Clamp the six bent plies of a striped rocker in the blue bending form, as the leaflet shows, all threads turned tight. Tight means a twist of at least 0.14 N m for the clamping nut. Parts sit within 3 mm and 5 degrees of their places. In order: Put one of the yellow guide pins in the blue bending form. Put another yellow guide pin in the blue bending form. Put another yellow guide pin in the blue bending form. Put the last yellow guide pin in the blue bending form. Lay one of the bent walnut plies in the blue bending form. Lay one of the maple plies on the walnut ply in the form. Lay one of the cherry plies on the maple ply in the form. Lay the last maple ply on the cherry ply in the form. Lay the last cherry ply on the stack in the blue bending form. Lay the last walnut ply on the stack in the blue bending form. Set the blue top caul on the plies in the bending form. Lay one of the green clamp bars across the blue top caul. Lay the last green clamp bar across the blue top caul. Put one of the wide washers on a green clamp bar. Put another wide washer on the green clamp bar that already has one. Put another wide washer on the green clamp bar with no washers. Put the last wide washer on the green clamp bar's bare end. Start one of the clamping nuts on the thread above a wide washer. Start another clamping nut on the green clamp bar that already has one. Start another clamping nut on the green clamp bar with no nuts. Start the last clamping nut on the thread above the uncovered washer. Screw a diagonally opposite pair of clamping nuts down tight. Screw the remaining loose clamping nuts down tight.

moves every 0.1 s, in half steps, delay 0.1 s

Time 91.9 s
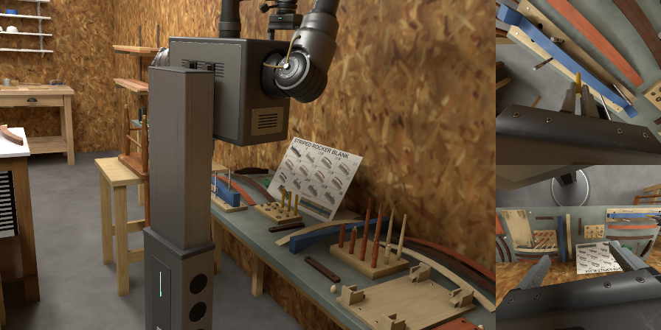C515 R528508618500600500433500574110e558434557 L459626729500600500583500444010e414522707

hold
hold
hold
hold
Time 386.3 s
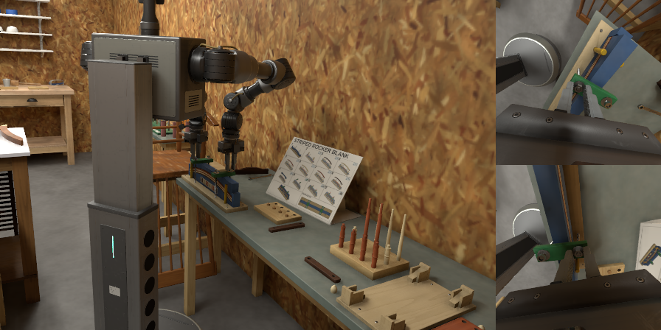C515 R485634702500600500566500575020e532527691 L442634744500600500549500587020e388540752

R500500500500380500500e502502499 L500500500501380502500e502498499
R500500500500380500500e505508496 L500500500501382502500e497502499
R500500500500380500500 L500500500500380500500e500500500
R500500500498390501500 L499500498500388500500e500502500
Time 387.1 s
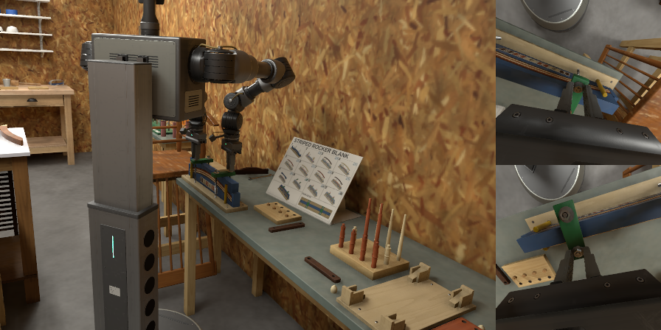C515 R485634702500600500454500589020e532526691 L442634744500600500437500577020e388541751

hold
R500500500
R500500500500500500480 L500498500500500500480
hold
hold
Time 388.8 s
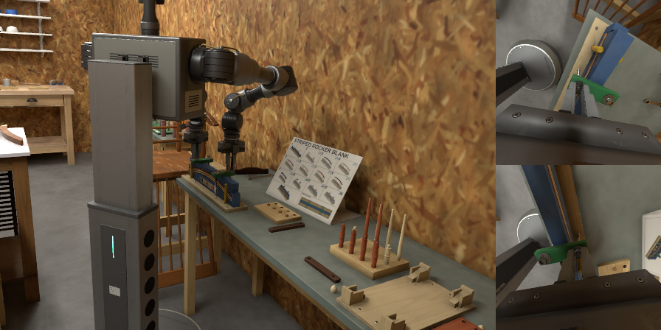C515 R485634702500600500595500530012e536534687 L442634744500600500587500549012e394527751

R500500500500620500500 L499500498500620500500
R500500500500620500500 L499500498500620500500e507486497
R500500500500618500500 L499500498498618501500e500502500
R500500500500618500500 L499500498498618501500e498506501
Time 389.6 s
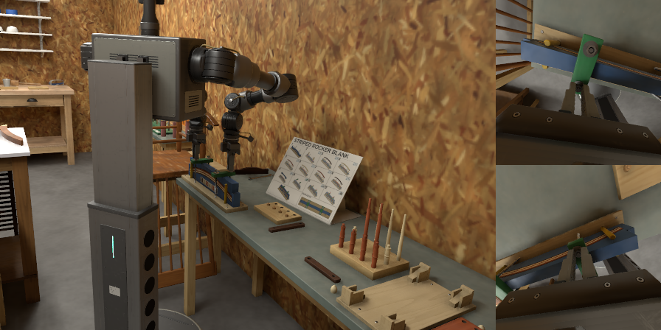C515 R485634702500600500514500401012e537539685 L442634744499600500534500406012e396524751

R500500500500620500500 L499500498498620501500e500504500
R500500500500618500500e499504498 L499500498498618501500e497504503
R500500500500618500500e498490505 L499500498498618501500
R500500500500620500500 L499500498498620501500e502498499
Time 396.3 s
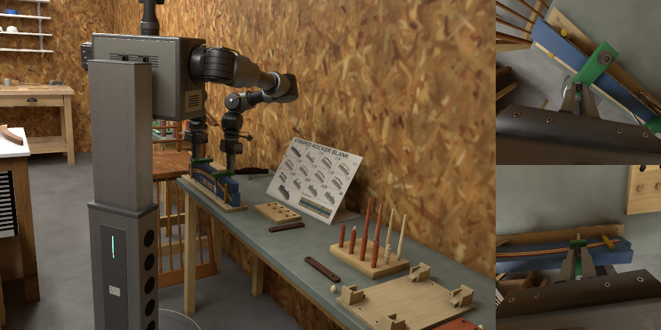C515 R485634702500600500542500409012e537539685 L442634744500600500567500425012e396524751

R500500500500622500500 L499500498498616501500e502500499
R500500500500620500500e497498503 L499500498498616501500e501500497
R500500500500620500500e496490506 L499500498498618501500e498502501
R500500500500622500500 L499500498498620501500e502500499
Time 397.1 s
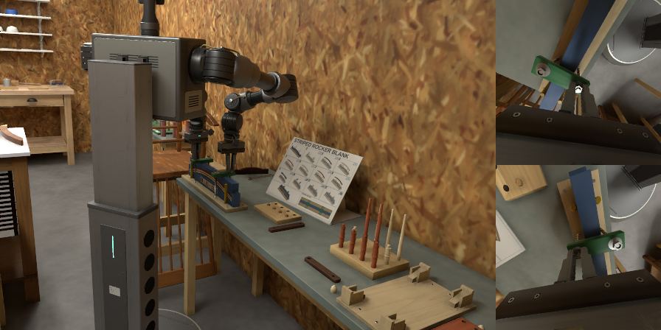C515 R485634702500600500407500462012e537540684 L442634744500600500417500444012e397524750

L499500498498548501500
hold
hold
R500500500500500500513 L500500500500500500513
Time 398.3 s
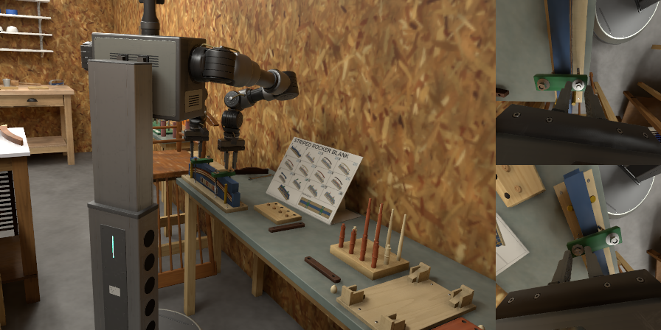C515 R485630702500600500411500454025e536533687 L442630744499600500407500462025e396521751

R489498494500392500500 L511498506500392500500
R489500494500388500500 L514500507500388500500
R490500496500388500500 L514500507502388499500
R489500494500388500500 L511500506502388499500
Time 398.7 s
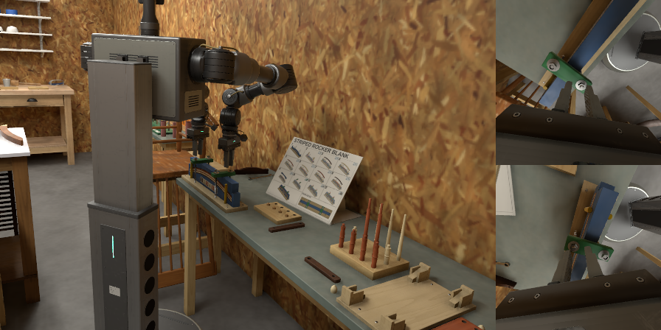C515 R483629701500600500469500405025e534531689 L445629745499600500461499408025e394528751

R488500492500388500500 L511500506500388500500
R488500492500388500500 L511500506500390500500
R489500494500388500500 L511500506500390500500
R489500494500386500500e484488513 L512500508503388501500
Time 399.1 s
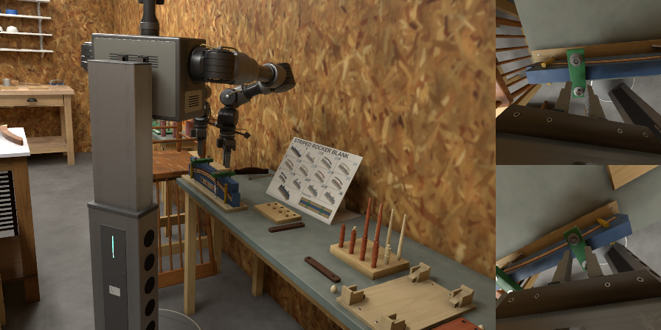C515 R480629699500600500548500412025e532530690 L447629747500600499540500408025e393534751

R487500494500386500500e483486516 L514500507501388502500e505518491
R489498494500388500500e484488513 L513500506500388500500e512506493
R489498494500388500500e485490510 L511500506502388499500e511504496
R489500494500386500500e485490510 L511500506503388501500e513500495
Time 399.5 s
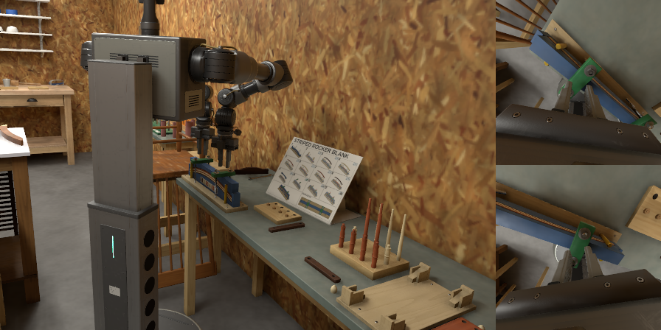C515 R478629698500600499597500475025e529527693 L450629748500600499594500466025e395536749

R489500494500386500500e485490510 L513500506500388500500e513502495
R489500494500388500500e485490510 L514500507500388500500e510502494
R486500493500386500500e485490510 L512500508500386500500e513498495
R488500492500388500500e485490510 L511500506500388500500e515502494
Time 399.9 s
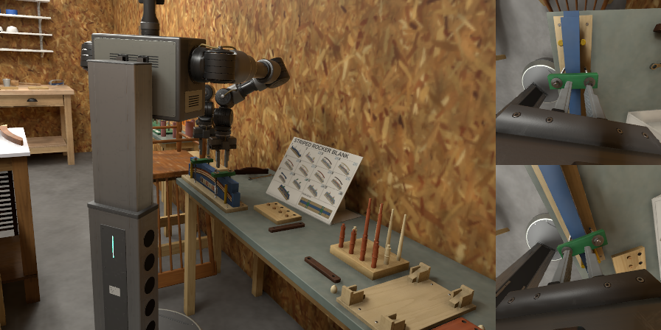C515 R475629697500600500584500555025e525525696 L453630750500600500589501546025e398537748

R489500494500388500500e487490510 L513498506500390500500e510504494
R489500494500388500500e487490510 L513500506501390502500e513506490
R489498494500388500500e484490509 L511500506501388502500e514504492
R489498494498388501500e484490509 L511504506502396499500e510504494
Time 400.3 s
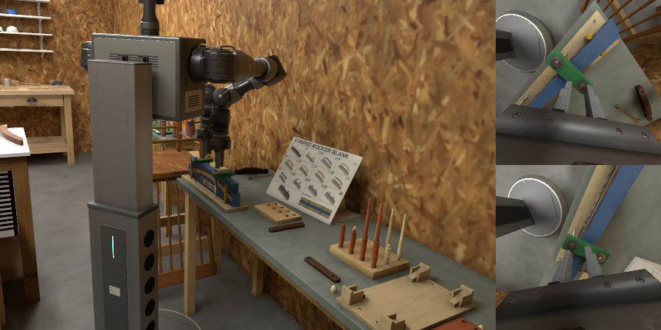C515 R473629695500600500517500599025e522523698 L455629751499600499528501596025e400538746

R487500494498388501500e490500506 L509514505502422499500
R489504494500396500500e493506505 L503522503500456500500
R491516495500422500500 L500518500500480500500
R497524497500454500500
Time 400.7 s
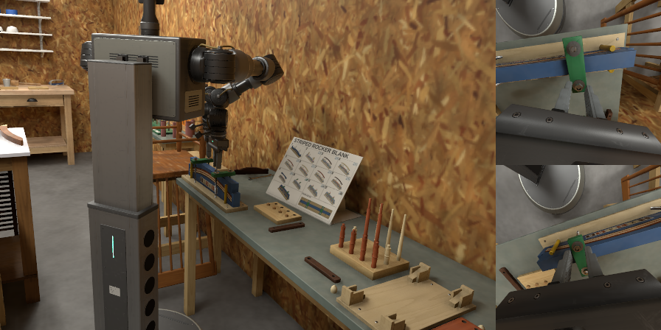C515 R471630694500600500444500583025e519524699 L457633752500600500480500598025e402541745

R499518498500480500500
L500500500
hold
hold
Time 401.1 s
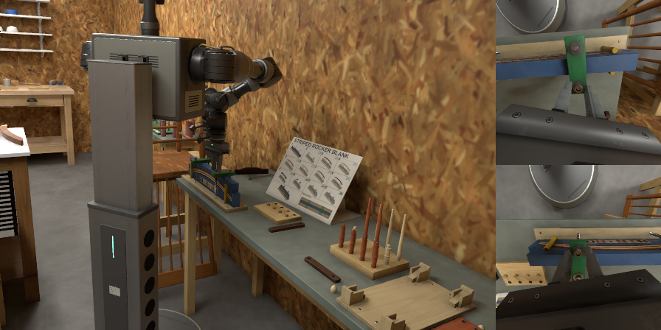C515 R470633694500600500433500574025e519526699 L457633752500600500479500598025e402541745

R500500500500500500475 L500500500500500500475
hold
hold
hold
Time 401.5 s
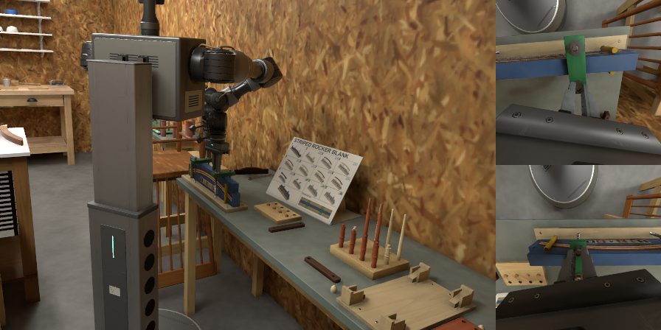C515 R470633694500600500433500574012e519526699 L457633752500600500479500598012e402541745

R498500501500508500500 L499500498500508500500
R498500501500550500500 L499500498500546500500
R498500501500594500500 L499500498498588501500
R498500501500616500500 L499500498498610501500
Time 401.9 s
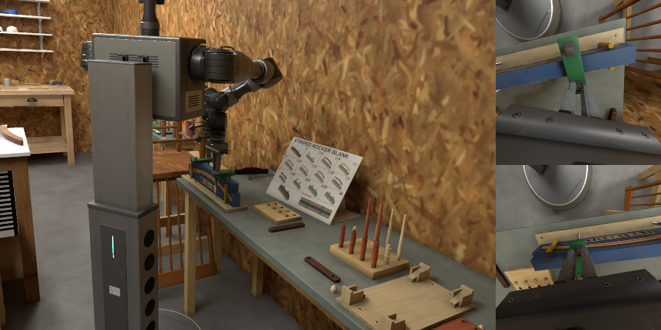C515 R470633694500600499462501592012e520528699 L457633752500600500511500599012e402539745

R498500501500618500500e509512494 L501500497500612500500e513470499
R498500501500618500500 L501500497500612500500
R498500501500620500500 L501500497498614501500
R498500501502620499500e507514495 L499500498498614501500
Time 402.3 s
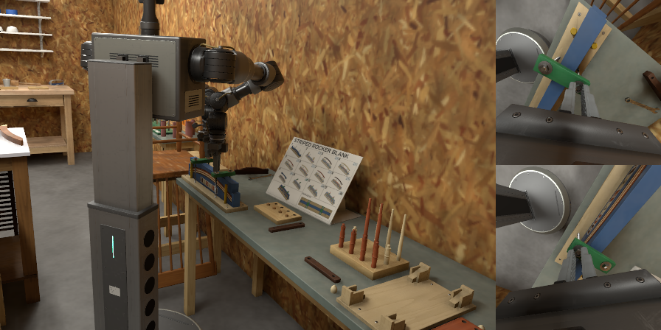C515 R470633694500600499545501589012e522531697 L457633752500600500581500559012e405533745

R498500501502618499500 L499500498500612500500
R498500501502620499500 L499500498500614500500
R498500501502620499500e507512495 L499500498498614501500
R498500501500620500500 L499500498498612501500e503492497
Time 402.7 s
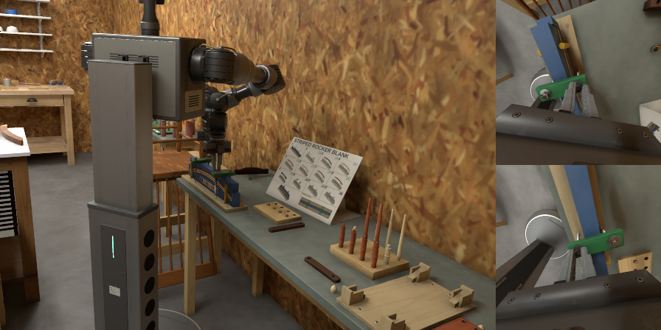C515 R470633694500600500597500524012e523534696 L457633752500600500598500482012e407527744

R498500501500622500500 L499500498498614501500e502504499
R498500501500622500500 L499500498498614501500e500506500
R498500501500618500500 L499500498498612501500e499500498
R498500501500618500500 L499500498498612501500e501496497
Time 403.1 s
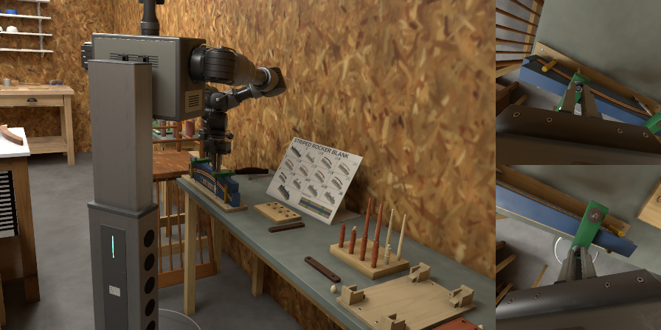C515 R470633694500600500581500441012e525536694 L457633752499600500554501416012e407528744

R500500500500620500500 L499500498498614501500e499500498
R500500500500620500500 L499500498498614501500e496504500
R500500500499622498500 L499500498498614501500e496504500
R500500500499620498500 L499500498498614501500e504498499
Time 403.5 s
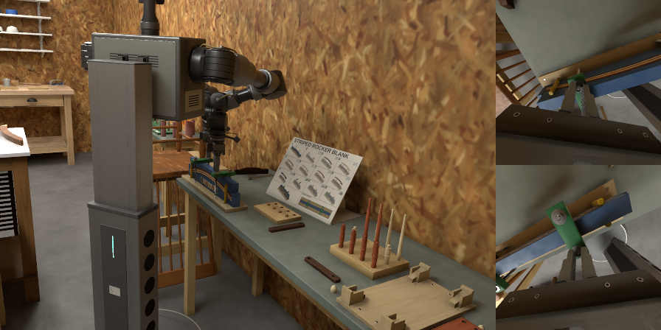C515 R470633694500600500507500400012e526539693 L457633752500600500474500403012e407528744

R500500500500620500500e500504500 L499500498498614501500e505496496
R500500500500620500500e496488506 L499500498498614501500e501498497
R500500500500620500500 L499500498498606501500
R500500500500620500500e499504498 L499500498498568501500
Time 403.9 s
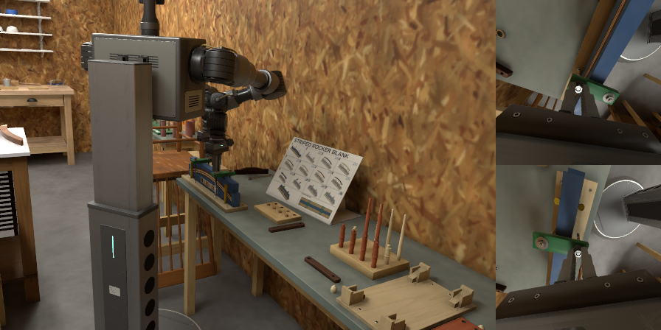C515 R470633694500600500428500430012e525538694 L457633752500600500413500452012e408526744

R500500500500614500500 L499500498498528501500
R500500500500572500500
R500500500500526500500
hold
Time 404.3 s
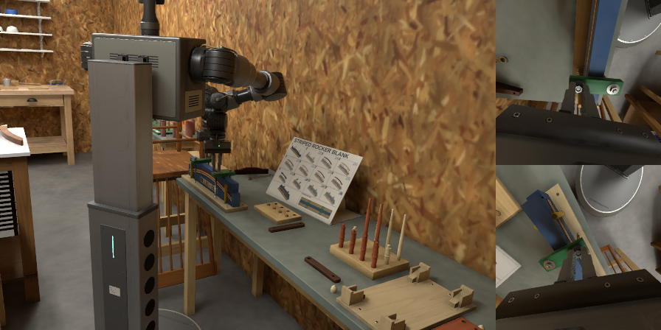C515 R470633694500600500403500477012e526540693 L457633752500600500407500463012e408526743

hold
R500500500500500500510 L499500498500500500510
R500500500500500500508 L499500498500500500508
hold
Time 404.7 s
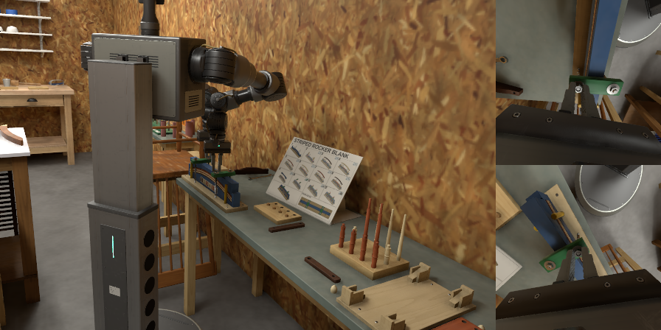C515 R470633694500600500403500477022e526540693 L457633752500600500407500463020e408526743

hold
R499500498500492500500 L500498500500490500500
R500500500500452500500 L501500502500450500500
R498500501500408500500e494488507 L501500502500408500500
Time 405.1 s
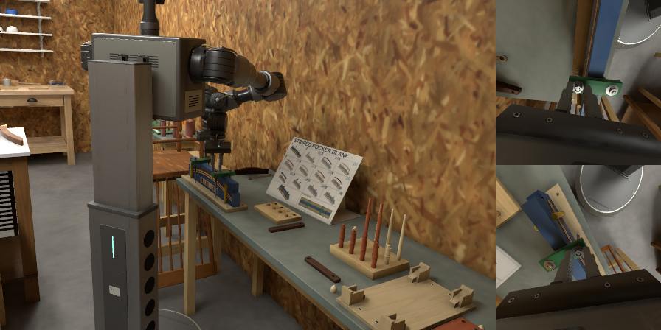C515 R470633694500600500406500465020e526540693 L457633752500600500413500450020e408527744

R498500501500384500500 L498500501500384500500
R498500501500380500500 L498500501500380500500
R500500500500380500500e496486506 L498500501500380500500
R502500499500382500500 L499500498501382502500
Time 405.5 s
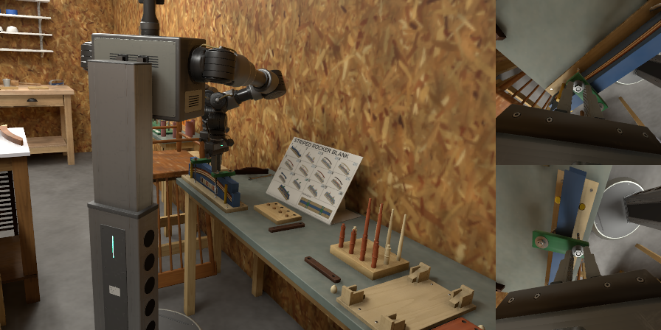C515 R470633694500600500465500406020e525537694 L457633752500600499481499402020e404533745

R501500497500380500500 L502500499503380501500
R499500498500380500500e492486507 L500500500502382499500
R500500500500378500500 L500500500500380500500
R498498501500380500500 L498500501500380500500
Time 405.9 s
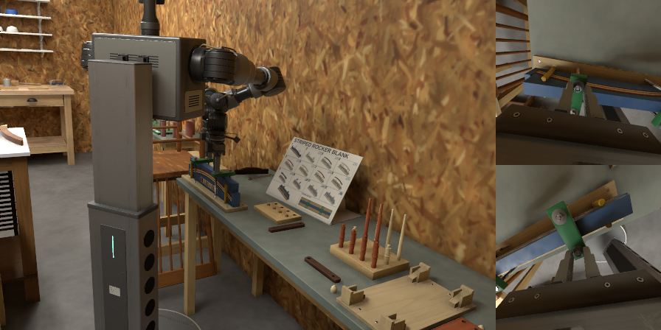C515 R470633694500600500550500413020e523534696 L457633752500600500563500422020e402540745

R498500501500382500500e494486507 L500500500501380502500e496516495
R502500499500382500500 L500500500501382502500e501504497
R502500499500380500500 L502500499502382499500e498502501
R500500500500380500500 L501500497502382499500e496500501
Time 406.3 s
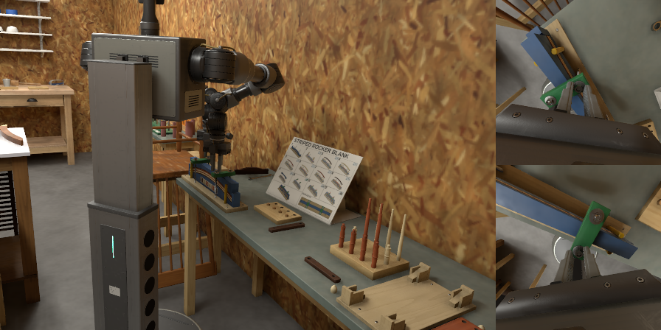C515 R471633694500600500598500482020e522531697 L457633752500600500600500497020e402542745

R498498501500380500500 L499500498500380500500e504498500
R500498500500380500500 L498498501500380500500e504498500
R500500500500380500500 L500498500500380500500e500502500
R500500500500380500500 L500500500500378500500e504500500
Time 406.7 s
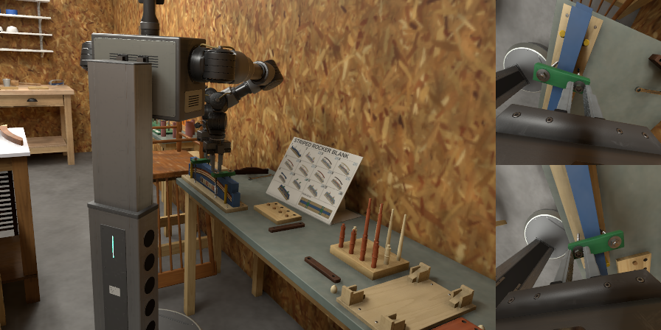C515 R470633694500600500578500563020e520528698 L457633752500600500567500574020e401542745

R500500500500380500500e505506496 L500500500500378500500e503500501
R500500500500378500500 L500500500500378500500e502502499
R499500498498380501500 L500500500500380500500e500502500
R500500500500380500500 L500500500500382500500e503496501
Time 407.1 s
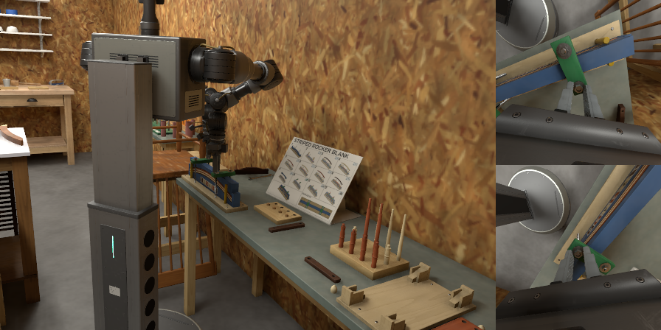C515 R470633694500600500501500600020e520528699 L457633752500600500485500599020e402542744

R498500501500380500500e509508496 L499500498500382500500
R500498500500388500500 L500498500500388500500e500500500
R502500499500430500500e507508495 L500500500501428502500
R502500499500474500500
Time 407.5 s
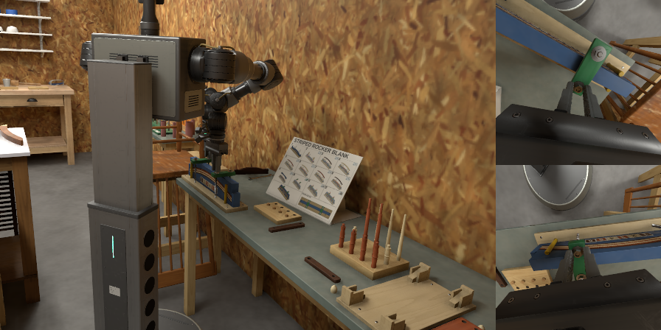C515 R470633694500600500434500575020e521529698 L457633752499600500423500564020e402542744

L499500498500496500500
hold
R498500501500500500500
hold
